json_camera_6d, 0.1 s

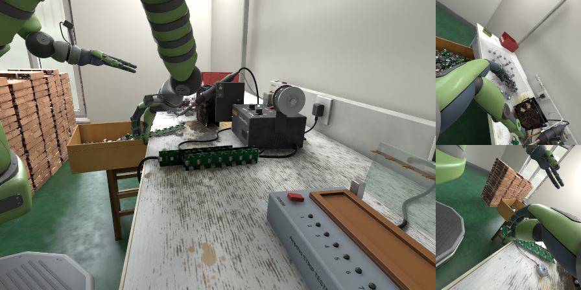R -209 -13 768, -21 85 48, -70 -48 53, 32, tips 17 46 145, 23 94 145, 7 93 144. L -320 -274 906, 95 30 8, 2 21 -98, 118, tips 15 27 141, 23 -110 144, 6 -110 144. Camera 246, 2 -94 -33
{"right": {"position": [-0.209, -0.013, 0.768], "rotation": [-0.682, 0.225, -0.695, -0.700, -0.476, 0.533], "gripper": 0.032, "thumb": [0.017, 0.046, 0.145], "index": [0.023, 0.094, 0.145], "middle": [0.007, 0.093, 0.144]}, "left": {"position": [-0.320, -0.274, 0.906], "rotation": [0.310, -0.930, -0.198, 0.019, 0.214, -0.977], "gripper": 0.118, "thumb": [0.015, 0.027, 0.141], "index": [0.023, -0.110, 0.144], "middle": [0.006, -0.110, 0.144]}}

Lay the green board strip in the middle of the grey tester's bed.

{"right": {"position": [-0.207, -0.014, 0.766], "rotation": [-0.685, 0.227, -0.693, -0.699, -0.472, 0.536], "gripper": 0.017, "thumb": [0.014, 0.056, 0.143], "index": [0.023, 0.084, 0.145], "middle": [0.006, 0.081, 0.142]}, "left": {"position": [-0.319, -0.274, 0.906], "rotation": [0.309, -0.930, -0.199, 0.018, 0.215, -0.977], "gripper": 0.118, "thumb": [0.015, 0.027, 0.141], "index": [0.023, -0.110, 0.144], "middle": [0.006, -0.110, 0.144]}}
